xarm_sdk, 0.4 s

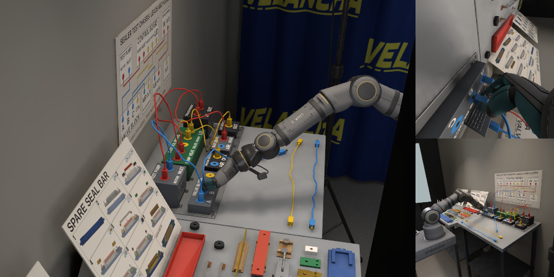R 717 176 56, 73 -30 -61, 34 94 -6, 2, tips 10 30 103, 13 51 105, 5 38 53. Base. Camera 453 1684 969, 15 -88 -44, -98 -19 3
arm.set_servo_cartesian([716.6, 176.0, 55.7, -174.6, 52.5, 164.3])
arm.set_gripper_position(16)
arm.move_thumb(10.1, 30.2, 103.3)
arm.move_index(12.9, 51.0, 105.4)
arm.move_middle(5.3, 37.6, 52.7)
base.move(0.0, 0.0, 0.0)

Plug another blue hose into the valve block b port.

arm.set_servo_cartesian([716.3, 173.7, 47.3, -173.8, 51.9, 164.9])
arm.set_gripper_position(0)
arm.move_thumb(17.1, 60.1, 87.3)
arm.move_index(20.5, 18.4, 85.9)
base.move(-0.1, 0.0, 0.0)
